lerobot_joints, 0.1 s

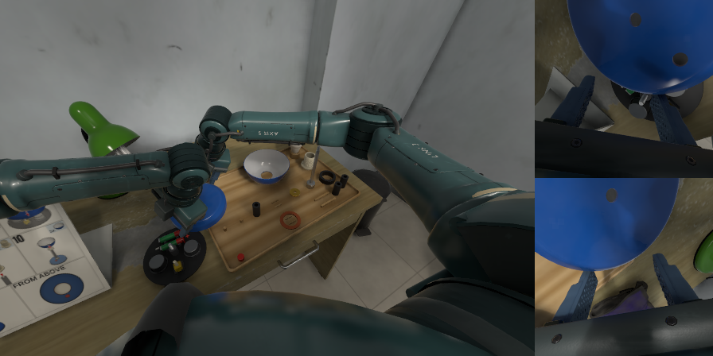R joints 79 23 -87 84 -104 62 71, 552 0 95, 26 36 -90, 8 92 39, 64. L joints 89 15 -102 101 72 -100 28, 439 74 92, 24 37 -90, -81 -44 -40, 64. Torso joints 324. Base. Head -22 45. Camera 105 -30 505, 66 -26 -71, -37 -93 0
{"right_j1.pos": 79.1, "right_j2.pos": 22.5, "right_j3.pos": -86.7, "right_j4.pos": 84.4, "right_j5.pos": -103.8, "right_j6.pos": 62.2, "right_j7.pos": 70.5, "right_grip.pos": 58, "left_j1.pos": 89.1, "left_j2.pos": 14.8, "left_j3.pos": -101.8, "left_j4.pos": 101.4, "left_j5.pos": 71.6, "left_j6.pos": -99.9, "left_j7.pos": 28.5, "left_grip.pos": 59, "t1.pos": 324.5, "forward.pos": 0.0, "left.pos": 0.0, "turn_left.pos": 0.0, "pan.pos": -21.8, "tilt.pos": 44.9}

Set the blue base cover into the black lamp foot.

{"right_j1.pos": 79.0, "right_j2.pos": 20.4, "right_j3.pos": -87.4, "right_j4.pos": 88.7, "right_j5.pos": -106.5, "right_j6.pos": 62.8, "right_j7.pos": 78.3, "right_grip.pos": 58, "left_j1.pos": 89.4, "left_j2.pos": 19.9, "left_j3.pos": -102.1, "left_j4.pos": 109.4, "left_j5.pos": 70.5, "left_j6.pos": -100.5, "left_j7.pos": 31.6, "left_grip.pos": 58, "t1.pos": 324.5, "forward.pos": 0.0, "left.pos": 0.0, "turn_left.pos": 0.0, "pan.pos": -21.7, "tilt.pos": 44.9}
